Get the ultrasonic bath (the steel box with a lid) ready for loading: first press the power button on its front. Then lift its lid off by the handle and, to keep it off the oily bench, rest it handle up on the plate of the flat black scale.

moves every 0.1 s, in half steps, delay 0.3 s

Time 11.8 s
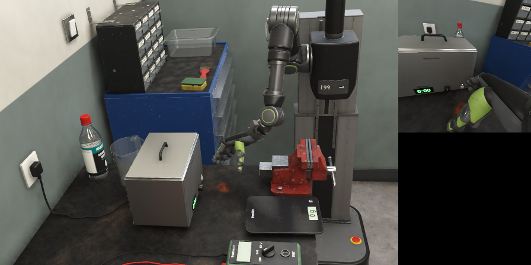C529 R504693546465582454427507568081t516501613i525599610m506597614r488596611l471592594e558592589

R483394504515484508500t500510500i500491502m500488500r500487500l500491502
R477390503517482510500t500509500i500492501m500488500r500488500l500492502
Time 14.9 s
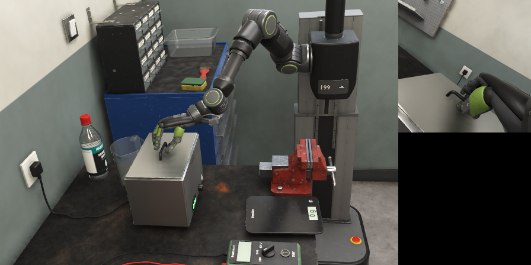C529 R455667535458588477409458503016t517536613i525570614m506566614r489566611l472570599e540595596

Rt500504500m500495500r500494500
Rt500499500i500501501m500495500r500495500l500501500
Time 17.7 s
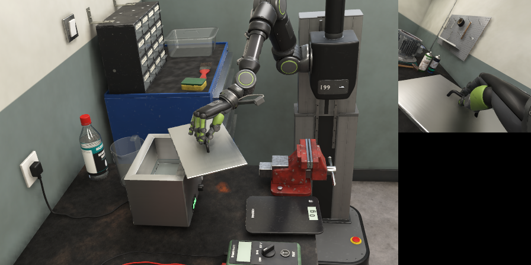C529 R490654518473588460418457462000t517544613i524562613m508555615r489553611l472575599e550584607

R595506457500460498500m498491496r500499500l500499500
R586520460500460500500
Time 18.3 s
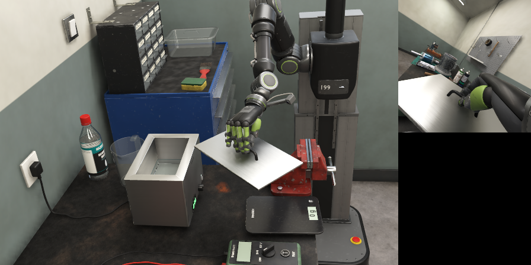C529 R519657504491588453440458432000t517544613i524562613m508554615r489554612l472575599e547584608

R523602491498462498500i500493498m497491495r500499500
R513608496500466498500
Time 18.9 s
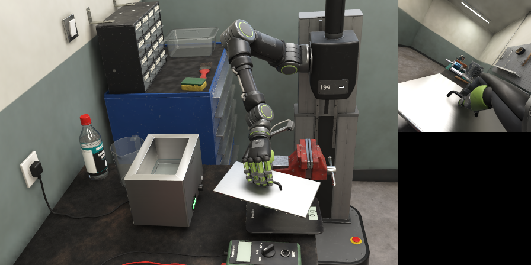C529 R530683498509588453470458414000t516544613i525561612m505554614r489554611l472577599e523606604

hold
Rr500498499l500502500
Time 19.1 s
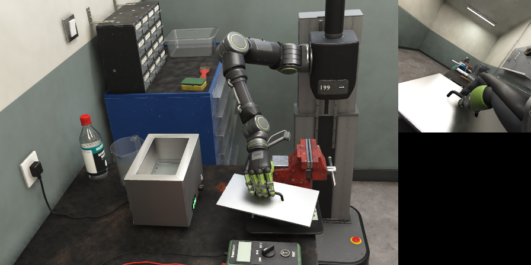C529 R530691498513588454477457413000t516543613i525561612m505554614r489554611l472576599e518616604

hold
hold
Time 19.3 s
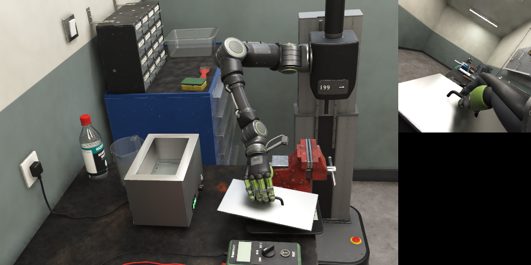C529 R530694498514588454479457412000t516543613i525561612m506554614r489553611l472576599e516621604

hold
R502508502500502498500
R504522503501502494500
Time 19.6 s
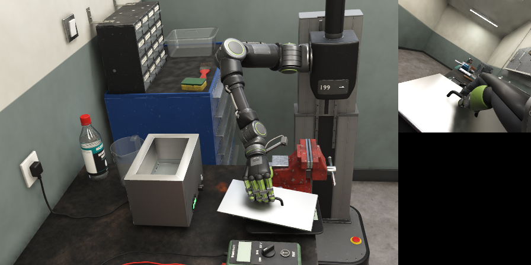C529 R530694498514588454479457412000t516543613i525561612m506554614r489553611l472578599e515622604

R506538503501504490500
R508546501499504490500
R506546503499504492500
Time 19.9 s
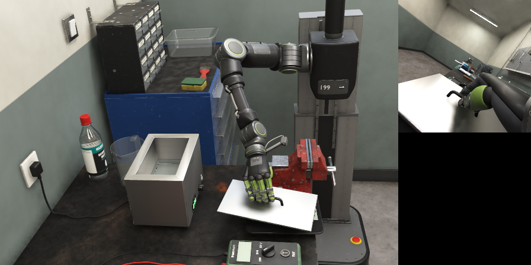C529 R530695498515588454479458412000t516543613i525561612m506554614r489553611l472578599e515622604

R506540503499504494500
R504526503
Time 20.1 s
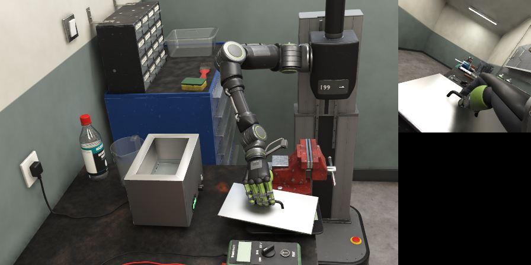C529 R530699498517587455476459412000t516543613i525561612m506554614r489553611l472578599e515625604

R504518501500500498500t502513495i499496499m500494497r500499500l500499500
Rt501505499i500499500m500498499
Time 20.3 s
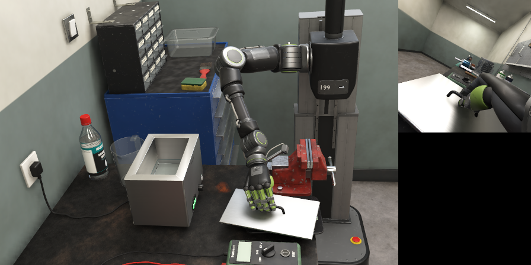C529 R531704499519587454474459412000t516543613i525561612m506554614r489553611l472578599e514629603

R500500500t500499500i500501500m500501500r500501500l500501500
Rt500498500i500501500m500501500r500503500l500503500
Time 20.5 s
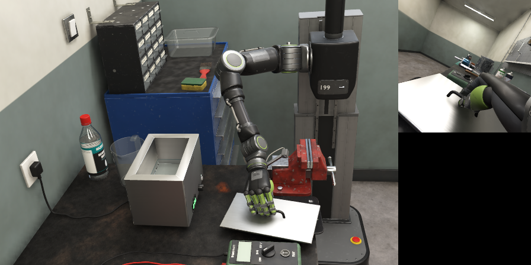C529 R531707499520586454472460413000t516543613i525561612m506554614r489553611l472578599e514631602

Ri500502500m500502499r500504501l500503499
Rt500497500i500503501m500502500r500503500l500503499
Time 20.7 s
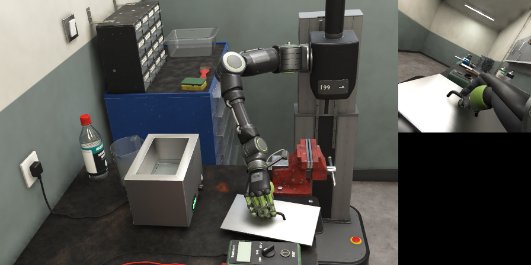C529 R531708498520586454472460413000t516543613i524562613m506554615r489554611l472577599e514632602

Rt500493500i500507501m499508500r500509501l500506499
Rt500490500i500507501m500510500r500507500l500505499
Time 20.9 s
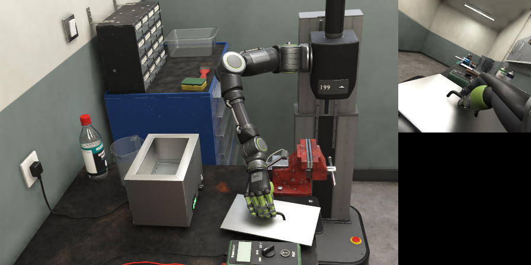C529 R531708498520586454473460413000t516542613i525562613m506555615r489554611l471578598e514632602

Rt500489500i500503500l500503499
Rt499489501i500499500m501504500r500504499l501500500
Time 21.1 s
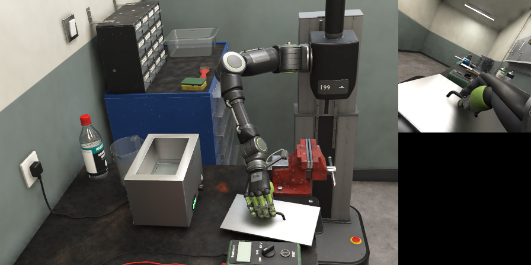C529 R531708498520586454472460413002t516542613i524563613m506556614r489557612l472578598e514632602

R504492501t499485501i500502500m501506500r500507500l500503499
R504480501t499484501l500502500
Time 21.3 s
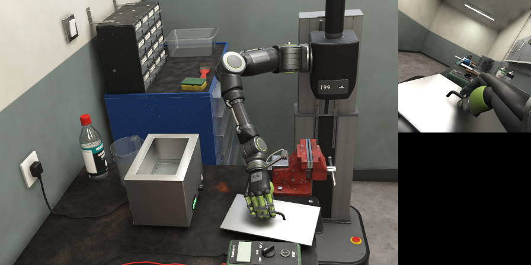C529 R531708498520586454472460413009t517540612i524568613m505562614r489562612l472581598e514632602

R504460501t499485501l499500500
R502440502500500502500t500496501l500498501
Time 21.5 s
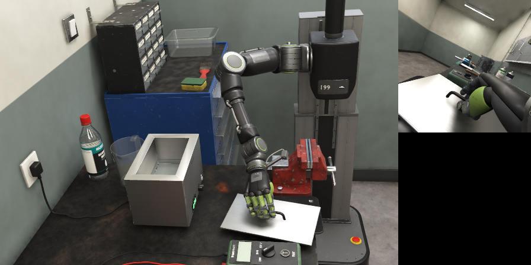C529 R531708498520586454472460413014t517536612i524568613m506566614r489564611l472581597e514632602

R499418504t500498500i501509500m500507500r500508500l500504499
R499406508t500495500i501515500m500512500r500510500l500509497
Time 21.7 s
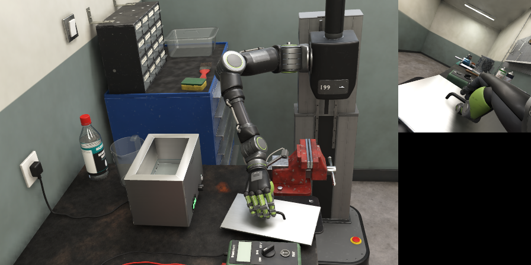C529 R531707498520586454472460413024t516528612i524568613m506569614r489568611l472583597e514631602

R499402508t500489500i501520499m500515500r500513500l500512495
R501408508t500485500i500520498m500518500r500515500l499512494
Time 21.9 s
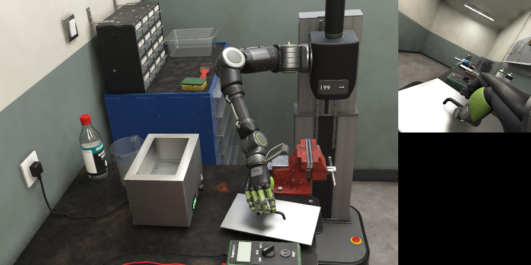C529 R531701498520586454472460413031t516521613i524567613m506570614r489570612l472582597e514627603

R501426506t500483500i500519497m500518500r500518500
R501450504t500485500i500518496m500517500r500516499
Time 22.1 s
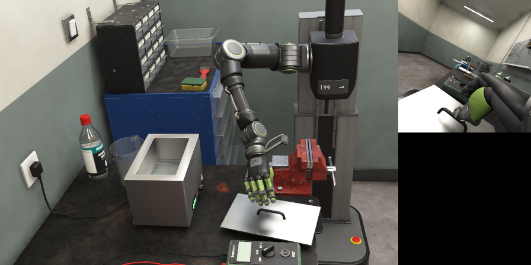C529 R531692499520586454473460413036t516521613i525572614m506576614r489575612l472586596e515621606

R500472502
Rr499506498
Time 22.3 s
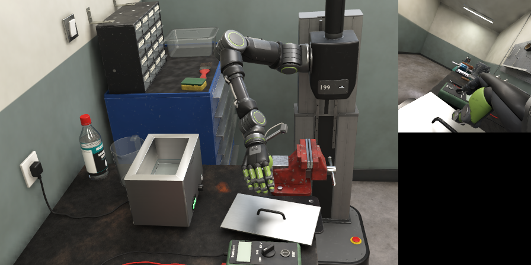C529 R531683500520586454473460413055t516513613i525582614m506586614r489583612l472592594e517614608

hold
R502496500
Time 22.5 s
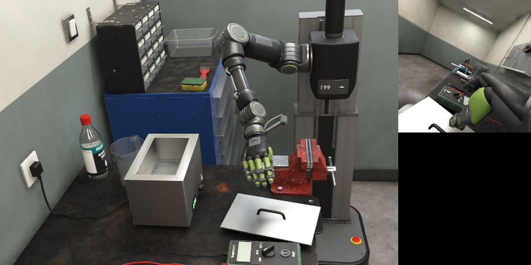C529 R531677500520586454473460413075t516503613i525592612m507597615r489596612l471595592e518610610

hold
hold
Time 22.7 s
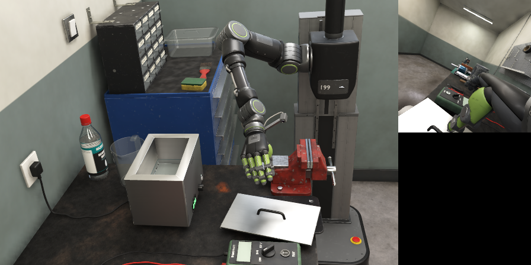C529 R531676500520586454473460413083t516498613i525599610m507602615r489600611l471595592e519609610

hold
hold
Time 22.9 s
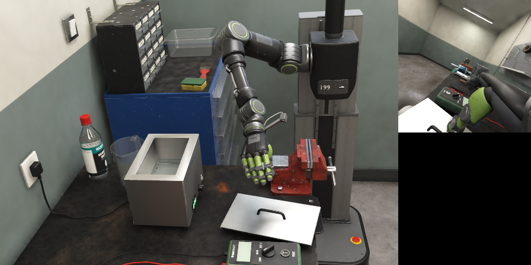C529 R530676500520586454473460413083t516498613i525599610m507602615r488600611l471595592e519609610

hold
hold
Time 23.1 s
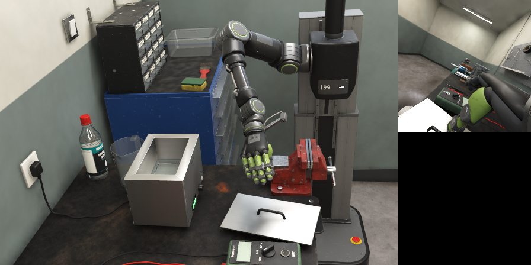C529 R531676500520586454473460413083t516498613i525599610m507602615r488600611l471595592e519609610

hold
hold
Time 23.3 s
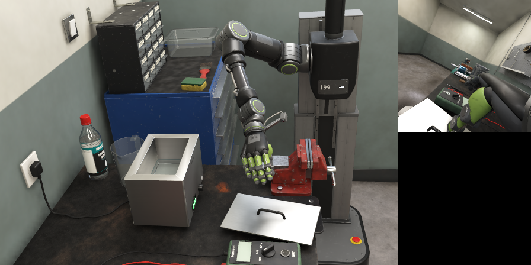C529 R531676500520586454473460413083t516498613i525599610m507602615r488600611l471595592e519609610

hold
hold
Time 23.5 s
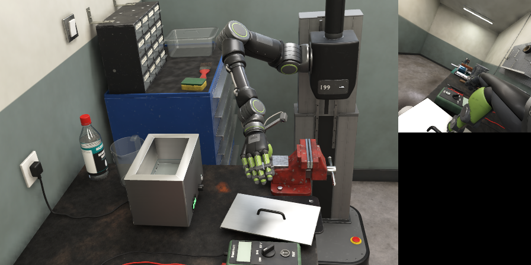C529 R531676500520586454473460413083t516498613i525599610m507602615r488600611l471595592e519609610

hold
hold
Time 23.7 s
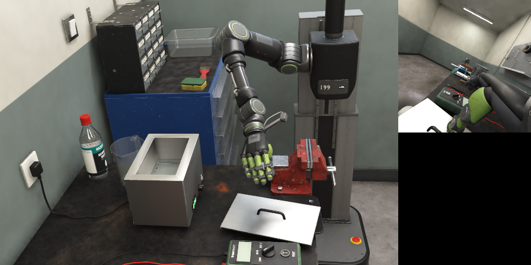C529 R531676500520586454473460413083t516498613i525599610m507602615r488600611l471595592e519609610

done
